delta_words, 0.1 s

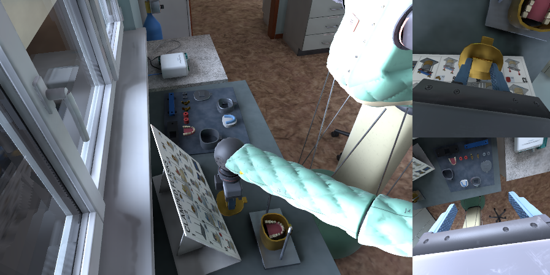R -36 272 1174, 0 100 0, -16 0 99, 110. L 42 762 510, 0 100 0, 13 0 -99, 40. Camera 882, -3 69 72, 100 4 0

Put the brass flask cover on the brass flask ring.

R right 0 tipaway 0 L right 21 up 3 near 50 tipaway 0 close 10
